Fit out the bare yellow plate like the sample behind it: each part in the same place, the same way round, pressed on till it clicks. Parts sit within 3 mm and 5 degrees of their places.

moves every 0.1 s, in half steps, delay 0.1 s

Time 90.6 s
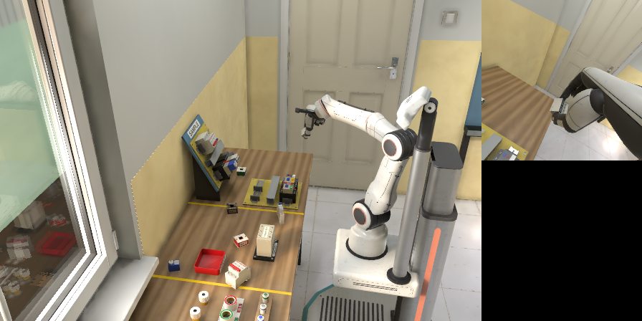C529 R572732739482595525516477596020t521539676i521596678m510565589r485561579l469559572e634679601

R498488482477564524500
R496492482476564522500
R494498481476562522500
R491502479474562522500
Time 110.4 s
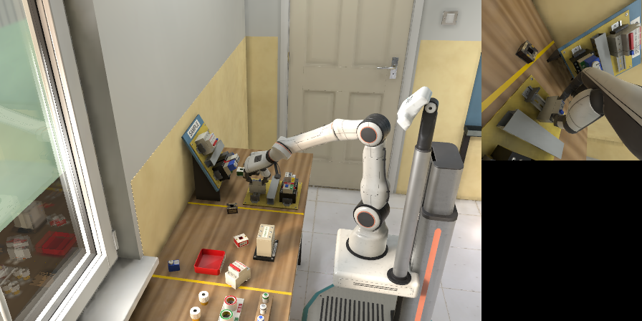C529 R512781707508590543402499521023t520537676i521596678m509564589r486561579l469560572e616676625

R502506500
R502498500498498500500
R502492500
hold
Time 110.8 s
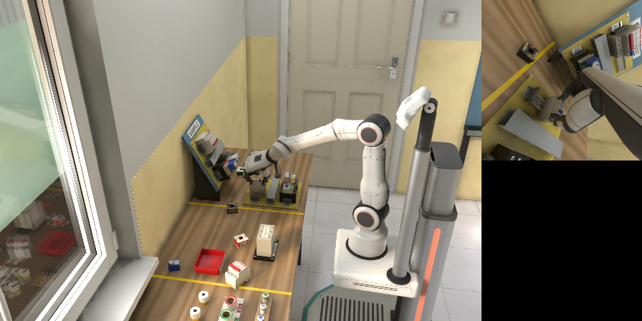C529 R512780707508590543402500520023t521537676i522597678m509564589r486561579l469560572e617676624

R500494500
hold
Rt501523494
Rt501518496i502483496
R500496500t500506499i500494499
R500498500t500499500i500501500
Rt500499500i500501500
R502500500t500499500i500502500
Rt500499500i500502500
R502500500t500495500i500506500m500499503r500499502l500499502
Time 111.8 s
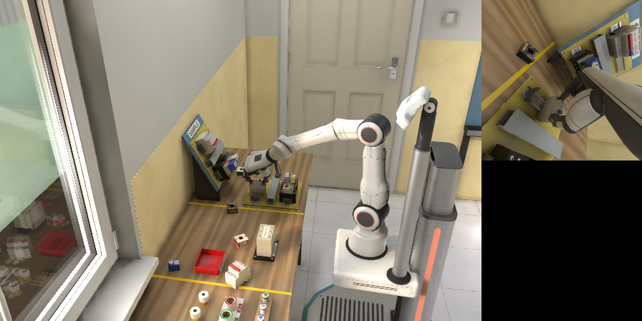C529 R512780707508590543402499520027t522534677i522599678m509564589r486561579l469560572e617676624

R502488500t500487500i500511500m500499508
R502474500i500511500m500499508r500497509l501497507
R501456496496496499500m500500509r500498506l501498504
R499450488491492498500m499499508r500496506l501498508
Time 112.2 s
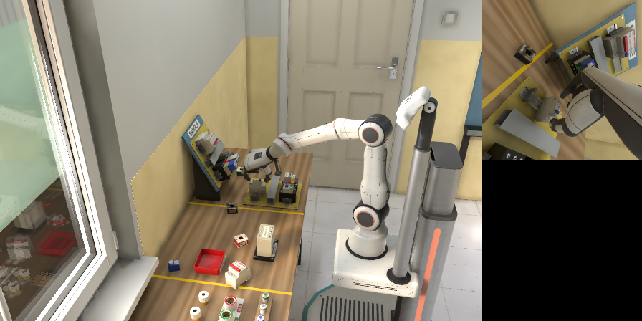C529 R512776707508590543402500519043t522522677i522610678m509563597r486558585l469557577e618676624

R496458472483486498500m499499507r500498505
R493474452477478499500l501499506
R488484427471472500500m500500502
R481486404467468501500r500501502
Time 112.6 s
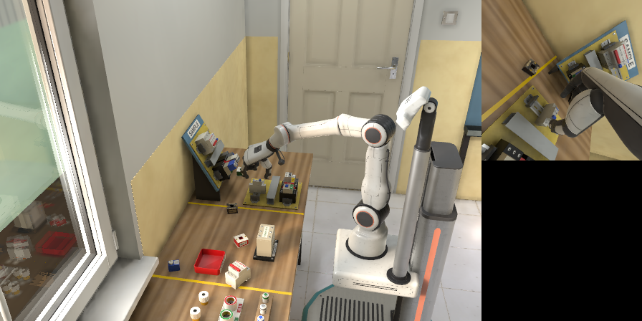C529 R510768699504595532400502506045t522521677i522612678m508562605r486556591l469555584e620676622

R477490388466468502500r500501502
R476494382467470499500r500501502
R476496382471472498500
R477498380471474498500
